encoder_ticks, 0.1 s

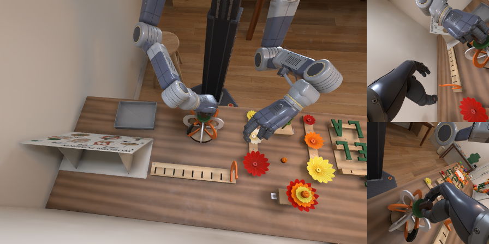R joints -3 51 -50 53 74 -89 -89, 445 70 186, 0 1 -100, -63 77 1, 18, tips 15 30 124, 24 61 125, 6 63 125, -10 43 56, -22 42 51. L joints 21 27 5 97 40 -93 -71, 534 274 305, 36 5 -93, -58 79 -18, 63, tips 15 -8 124, 24 -85 126, 6 -86 125, -10 -40 66, -21 -39 59. Torso joints 754. Base. Camera 834 150 908, -39 -18 -90, -34 94 -4
2018,2624,1476,2650,2886,1032,1036,18,15,30,124,24,61,125,6,63,125,-10,43,56,-22,42,51,2291,2357,2107,3152,2505,989,1241,63,15,-8,124,24,-85,126,6,-86,125,-10,-40,66,-21,-39,59,754,0,0,2048

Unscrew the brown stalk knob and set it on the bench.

2014,2622,1476,2645,2886,1035,1033,3,15,41,121,23,55,123,6,58,123,-10,43,56,-21,42,51,2291,2357,2107,3151,2505,989,1240,62,15,-8,124,24,-86,126,6,-85,125,-10,-40,66,-21,-39,59,754,0,0,2048
